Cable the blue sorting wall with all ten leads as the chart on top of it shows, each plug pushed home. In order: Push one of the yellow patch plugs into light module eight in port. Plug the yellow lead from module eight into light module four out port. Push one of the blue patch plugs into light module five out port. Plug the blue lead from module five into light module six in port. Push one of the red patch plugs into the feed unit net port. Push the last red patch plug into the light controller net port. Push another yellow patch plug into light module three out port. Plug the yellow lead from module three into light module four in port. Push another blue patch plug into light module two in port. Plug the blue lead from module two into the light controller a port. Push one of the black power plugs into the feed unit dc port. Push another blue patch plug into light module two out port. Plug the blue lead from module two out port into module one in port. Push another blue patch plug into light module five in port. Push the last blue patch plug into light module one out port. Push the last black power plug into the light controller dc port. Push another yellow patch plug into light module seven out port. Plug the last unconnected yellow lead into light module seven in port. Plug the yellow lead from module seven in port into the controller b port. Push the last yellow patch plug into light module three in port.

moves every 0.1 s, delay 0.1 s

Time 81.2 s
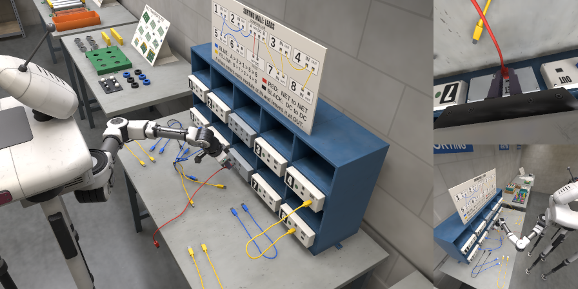C538 R515775560543587525450500587014e401726561

R506500504e505499500
R506500504
R508501505
R510502506501500499500
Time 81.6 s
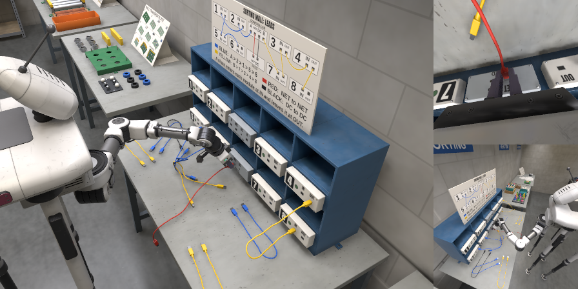C538 R517775561544587525450500587014e402726561

R510502506
R511502507
R510502506501500498500
R511502506
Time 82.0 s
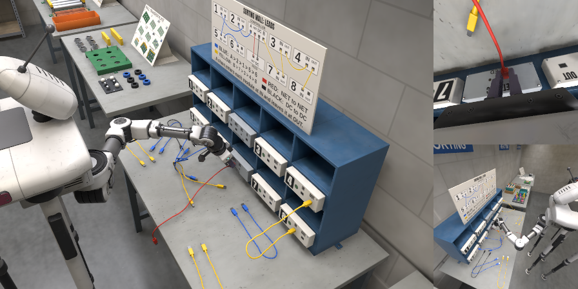C538 R519774562543587525451500587014e404726561

hold
R510502506
R507502504
R503502502501500498500
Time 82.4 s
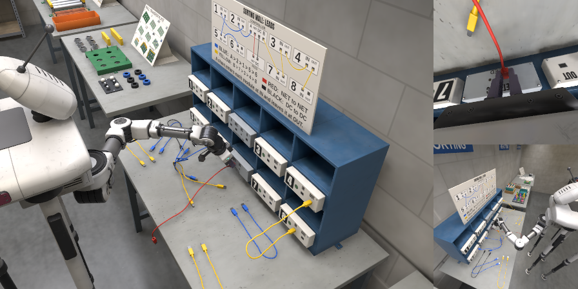C538 R519774562543587525451500587014e404726561

R500501500
R498501499500500500500
hold
R498500498
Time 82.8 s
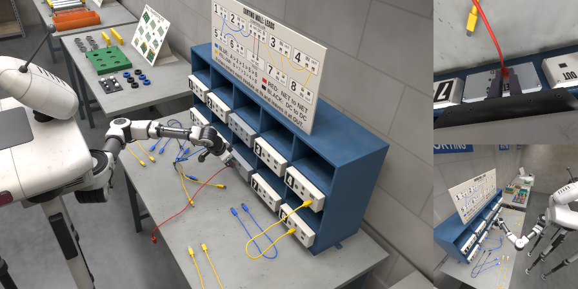C538 R519775562544586525451500587014e403727561

hold
hold
R500500500500500500500
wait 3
R499500500500500500514
hold
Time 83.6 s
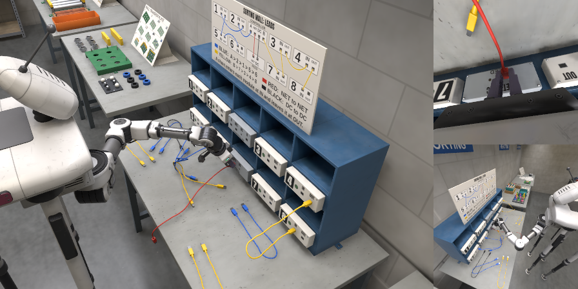C538 R519775562544586525451500587014e403727561

hold
hold
hold
hold
R498497498
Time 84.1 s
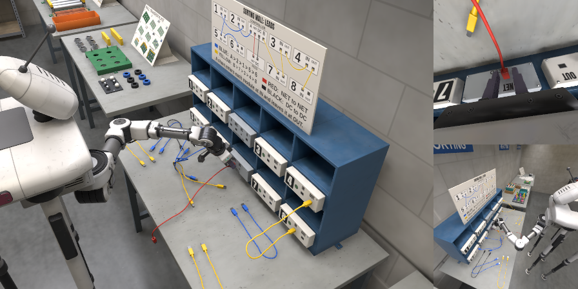C538 R519775562544586525451500587028e403727561

R492490495
R483484490499500501504
R472484484
R464487478499504500500e468492499
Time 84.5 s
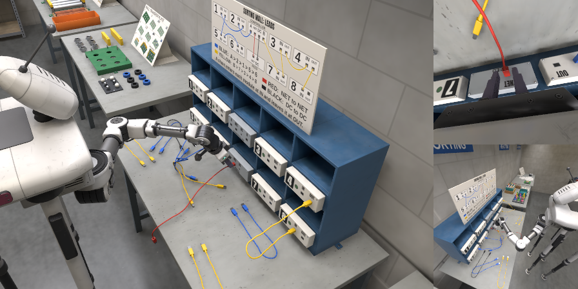C538 R514770559543587525451500587028e400725561

R461490473500513501500
R463493471499523502500
R471496472499530503500
R478498474499534504500
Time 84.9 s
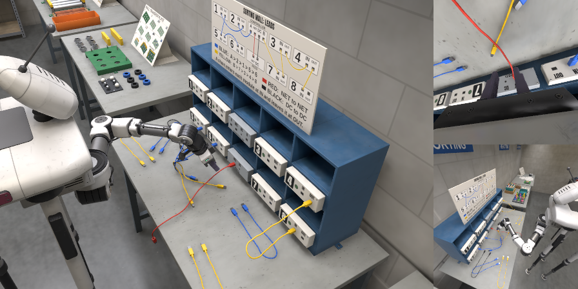C538 R499767549546587515470500595032e386724560

R482499475500536504500e483498497
R483499476500536504500
R483499476500536504500
R482498476501536504500
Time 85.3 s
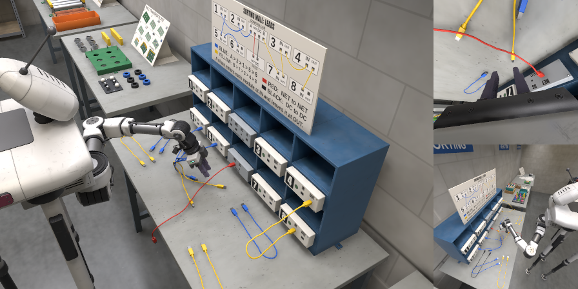C538 R492766539543590492518499598032e378724559

R482500476501535503500e501502499
R482500476502535503500e504499500
R483499476503536503500e507498502
R482500475503536503500e510500503
